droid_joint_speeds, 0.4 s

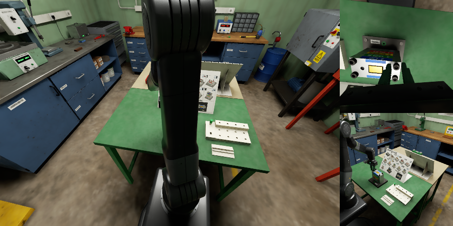R joints -27 22 105 -1 51 -163, 426 113 1009, 2 -1 -100, -20 98 -1, 24. Torso joints 493. Base. Camera -89 16 1538, 70 13 -70, 18 -98 0

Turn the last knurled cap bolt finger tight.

[0.00, 0.00, 0.00, 0.00, 0.00, -0.01, 0.89, 0.000, 0.000, 0.000, 0.000]
